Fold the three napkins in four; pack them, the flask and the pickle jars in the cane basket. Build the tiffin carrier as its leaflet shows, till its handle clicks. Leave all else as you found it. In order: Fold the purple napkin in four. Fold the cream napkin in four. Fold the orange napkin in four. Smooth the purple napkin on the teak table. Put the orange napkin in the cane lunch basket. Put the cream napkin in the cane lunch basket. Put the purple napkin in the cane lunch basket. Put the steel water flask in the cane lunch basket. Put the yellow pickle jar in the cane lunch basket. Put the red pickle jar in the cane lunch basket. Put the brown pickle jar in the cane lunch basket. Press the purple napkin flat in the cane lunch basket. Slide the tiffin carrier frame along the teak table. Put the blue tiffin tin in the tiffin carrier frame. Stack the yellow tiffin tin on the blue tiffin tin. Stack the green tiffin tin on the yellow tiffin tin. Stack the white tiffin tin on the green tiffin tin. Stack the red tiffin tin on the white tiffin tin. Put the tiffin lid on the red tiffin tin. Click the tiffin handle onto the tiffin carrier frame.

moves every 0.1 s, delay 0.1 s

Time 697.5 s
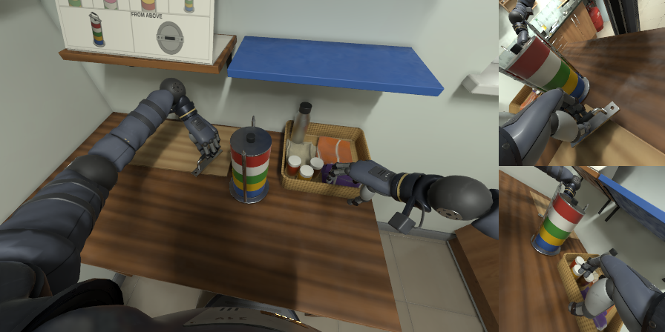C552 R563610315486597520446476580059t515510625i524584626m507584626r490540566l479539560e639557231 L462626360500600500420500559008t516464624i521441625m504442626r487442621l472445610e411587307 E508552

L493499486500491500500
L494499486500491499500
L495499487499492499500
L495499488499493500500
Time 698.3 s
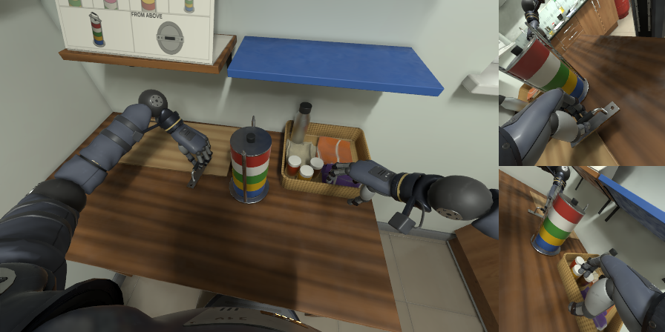C552 R563610316486597520446476581059t515510625i524584626m507584626r490540566l479539560e639557231 L457626349500600500408500539008t516464624i521441625m504442626r487442621l472445610e398591295 E508552

hold
hold
L500499500
L500498499
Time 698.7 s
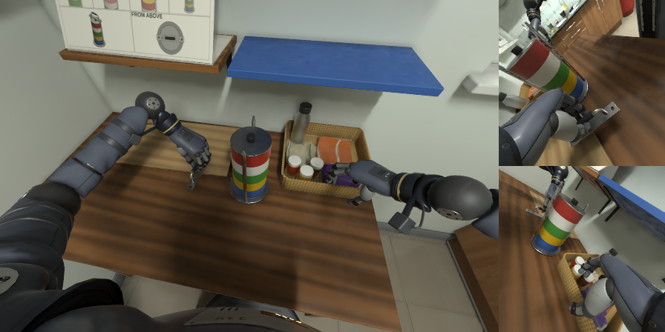C552 R563610315486597520446476581059t515510625i524584626m507584626r490540566l479539560e639557231 L457626348500600500407500537008t515465625i521441625m504442626r488442621l472445610e397591294 E508552

L500493499
L500486498501499500500
L501482498502498500500
L501481497502498500500
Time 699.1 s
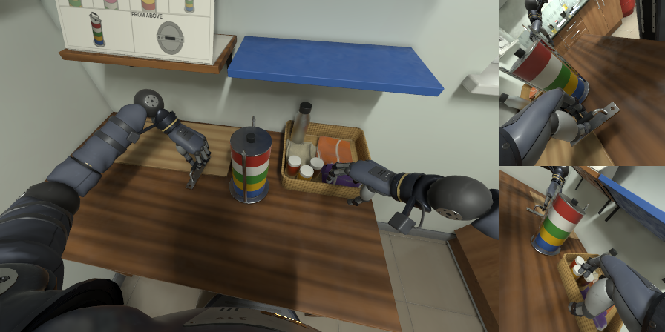C552 R563610315486597520446476581059t515510625i524584626m507584626r490540566l479539560e639557231 L457622348500600501407500536008t515465625i521441625m504442626r488442621l472445610e396589294 E508552

L501479497
L500478497501499500500
L501477498502498500500
L503476498
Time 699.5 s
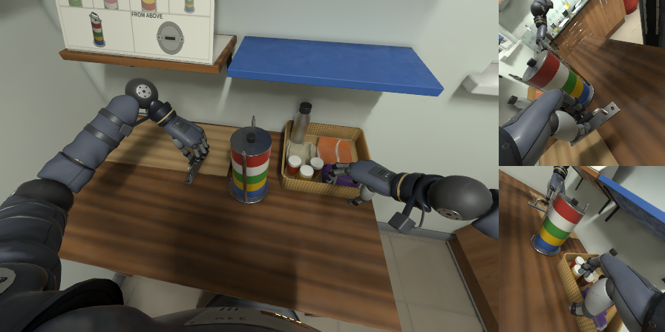C552 R563610315486597520446476581059t515510625i524584626m507584626r490540566l479539560e639557231 L457613347500600503406499534008t515465625i521441625m504442626r488442621l472445610e395587295 E508552

L504474498500499500500
L505474499500499500500
L505474500500498500500
L505473499
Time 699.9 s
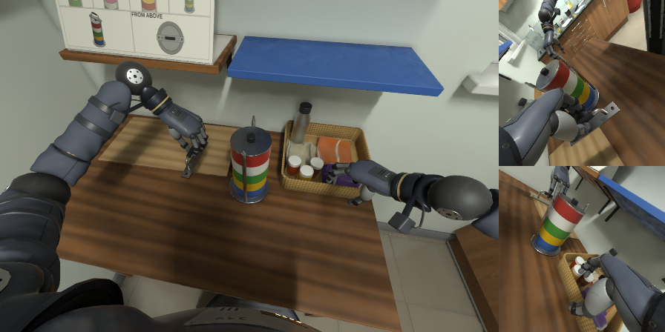C552 R563610315486597520446476581059t515510625i524584626m507584626r490540566l479539560e639557231 L459602347500600504405498532008t515465625i521441625m504442626r488442621l472445610e396583298 E508552

L504471499500499500500
L504471499500499500500t500481493r500501500
L505471499500498500500e503486509
L506472499e500481509
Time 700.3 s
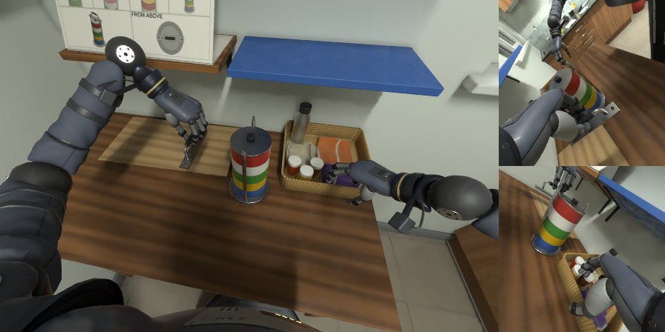C552 R563610316486597520446476581059t515510625i524584626m507584626r490540566l479539560e639557231 L461589346500600504405498530008t515465625i521441625m504442626r488442621l472445610e397578302 E508552

L509473499e500479509
L513475498e505483511
L517477498500499500500
L519479497
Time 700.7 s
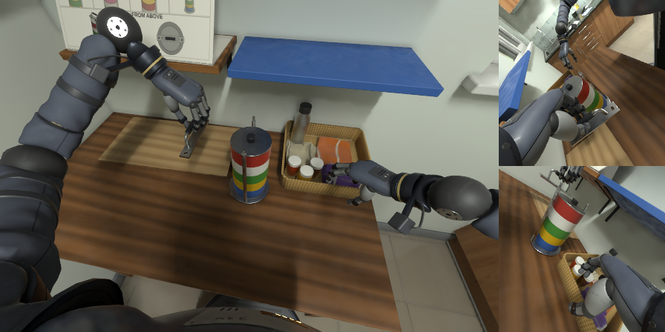C552 R563610316486597520446476581059t515510625i524584626m507584626r490540566l479539560e639557231 L466578346499600504404498529008t515464625i521441625m504442626r488442622l472445610e399571307 E508552

L520479497
L520479497e513486512
L520480497e509481510
L520484497e509484509
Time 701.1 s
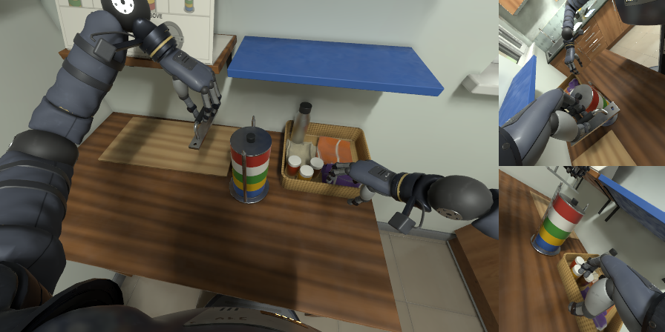C552 R563610315486597520446476581059t515510625i524584626m507584626r490540566l479539560e639557231 L474569344499600504404498528008t515464625i521441625m504442626r488442622l472445610e405565312 E508552

L523491497
L525497497
L525499496
L524499496
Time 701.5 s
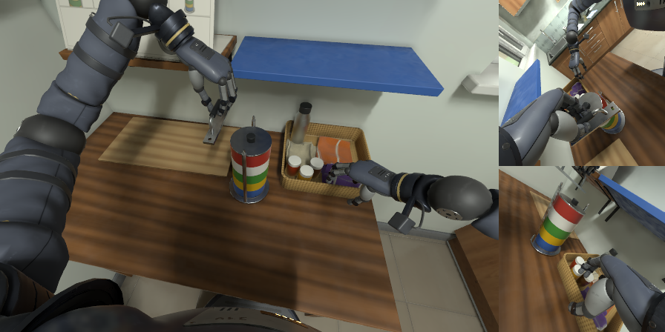C552 R563610315486597520446476581059t515510625i524584626m507584626r490540566l479539560e639557231 L484566343499600504404498528008t515464625i521441625m504442626r488442622l472445610e411563316 E508552

L523500496
L522500497m501508496r500503499
L521500497
L519500497
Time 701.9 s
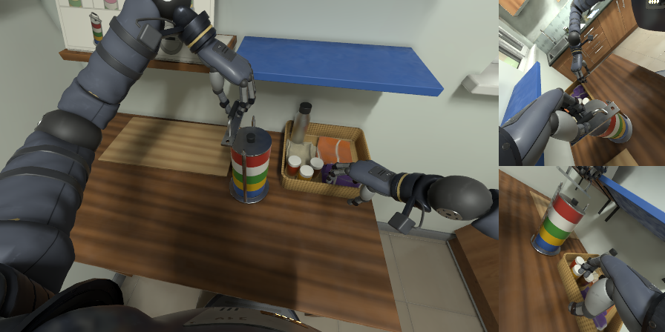C552 R563610316486597520446476581059t515510625i524584626m507584626r490540566l479539560e639557231 L494566342499600504404498528008t515465625i521441625m504442625r488442622l472445610e418562319 E508552

L516503497
L511505497
L506504498
hold
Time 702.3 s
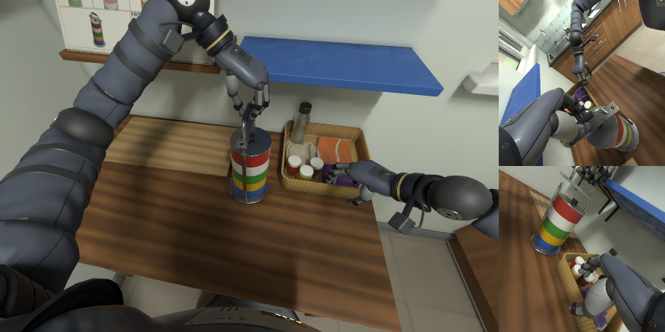C552 R563610316486597520446476581059t515510625i524584626m507584626r490540566l479539560e639557231 L501567340499600504404498528008t515465625i521441625m505442625r488443621l472445610e421563320 E508552

hold
hold
L500500500
L500501500
L499503500
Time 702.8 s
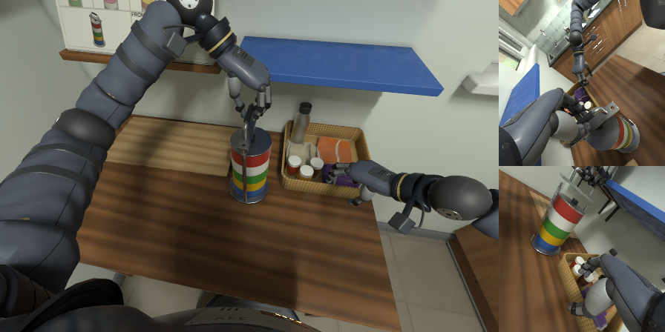C552 R563610315486597520446476581059t515510625i524584626m507584626r490540566l479539560e639557231 L501568340499600504404498528008t515465625i521441625m505442625r488443621l472445610e421563320 E508552

L499503500
L500503500
L500502500
L500502500
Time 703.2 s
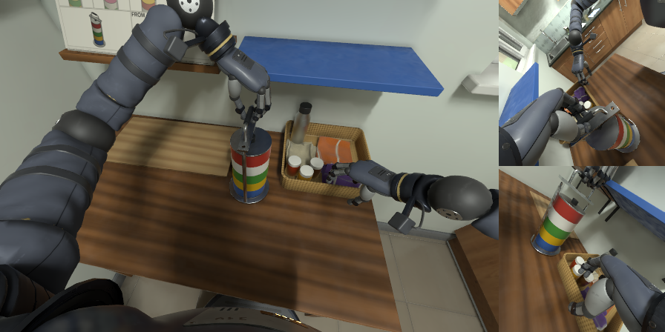C552 R563610315486597520446476581059t515510625i524584626m507584626r490540566l479539560e639557231 L501569341499600504404498528008t515465625i521441625m505442625r488443621l472445610e421564319 E508552

L500503500
L500503500
L499502500
L499502499
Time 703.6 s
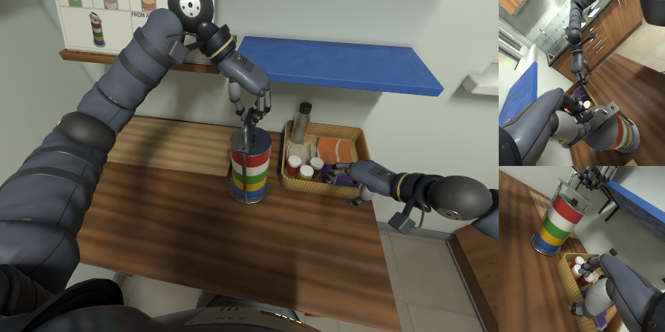C552 R563610315486597520446476581059t515510625i524584626m507584626r490540566l479539560e639557231 L501570341499600504404498528008t515465625i521441625m505442625r488443621l472445610e420565319 E508552

L500503499
L500503500
L500502500
L500502500
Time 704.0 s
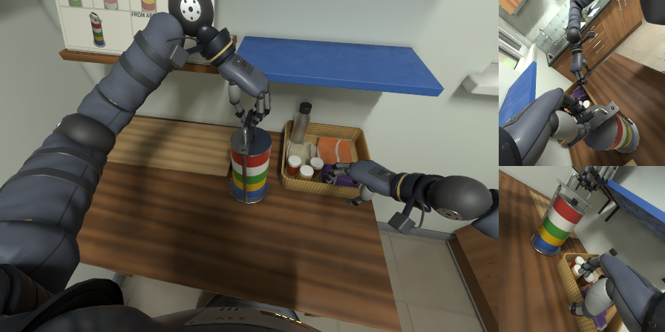C552 R563610315486597520446476581059t515510625i524584626m507584626r490540566l479539560e639557231 L501572341499600504404498528008t515465625i521441625m505442625r488443621l472445610e420566319 E508552

L500503500
L500503500
L500503499
L500502499
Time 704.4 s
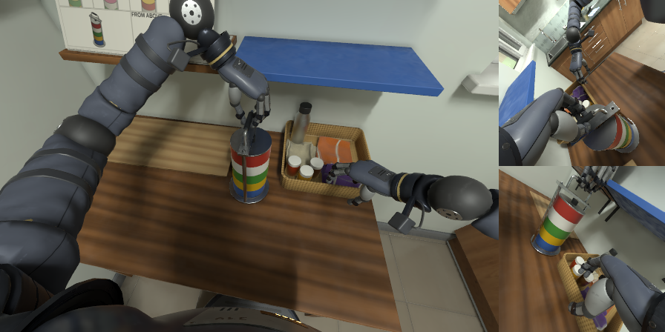C552 R563610315486597520446476581059t515510625i524584626m507584626r490540566l479539560e639557231 L501573340499600504404498528008t515465625i521441625m505442625r488443621l472445610e420566319 E508552

L500502500
L500503500t501481493m500507497
hold
hold
